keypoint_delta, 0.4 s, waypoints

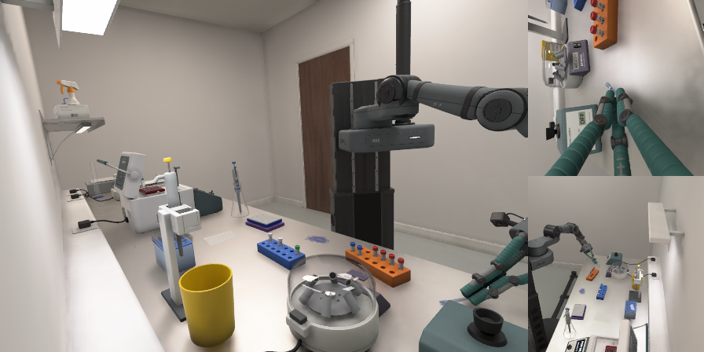R 373 343 467, -81 59 3, 33 40 85, 6. Base. Camera 364, -1 17 99, 100 8 0

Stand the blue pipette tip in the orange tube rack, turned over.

R500500500494494486505507513 B500500500
